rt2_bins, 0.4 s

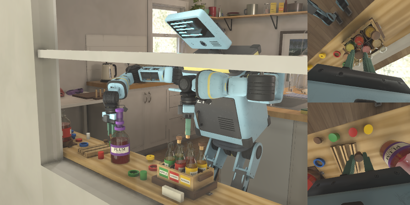R 382 -471 112, 0 0 -100, 1 100 0, 25. L 385 72 234, 0 0 -100, 77 64 0, 25. Base. Camera 1437 914 599, -70 -70 -18, -71 71 0

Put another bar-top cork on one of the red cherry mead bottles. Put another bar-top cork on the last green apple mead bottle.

0 128 128 128 128 128 128 212 124 133 117 128 128 128 211 128 128 128
